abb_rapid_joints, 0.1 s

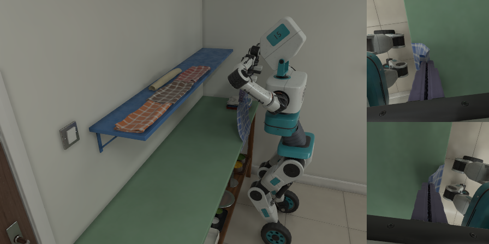R joints 137 37 -94 123 127 -89 -11, 306 -113 288, 14 0 -99, -99 -9 -14, 3. L joints 138 39 -91 127 128 -92 4, 284 126 289, 15 2 -99, 98 10 15, 3. Torso joints 294. Base. Camera -185 1813 999, 41 -79 -44, -89 -45 -4
T_ROB_R: MoveAbsJ [137.3,36.8,-94.4,122.8,126.7,-89.4,-10.7], vmax, fine, tool0;
T_ROB_R: g_MoveTo 2.7;
T_ROB_L: MoveAbsJ [137.6,38.6,-91.3,126.7,128.4,-91.8,3.7], vmax, fine, tool0;
T_ROB_L: g_MoveTo 2.6;
Set_torso [293.7];
Set_base [0.0,0.0,0.0];

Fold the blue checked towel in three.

T_ROB_R: MoveAbsJ [134.8,37.0,-97.5,123.8,118.7,-85.4,-11.0], vmax, fine, tool0;
T_ROB_R: g_MoveTo 4.8;
T_ROB_L: MoveAbsJ [135.1,38.9,-94.5,128.1,120.0,-89.3,2.7], vmax, fine, tool0;
T_ROB_L: g_MoveTo 4.5;
Set_base [0.3,-0.1,0.0];
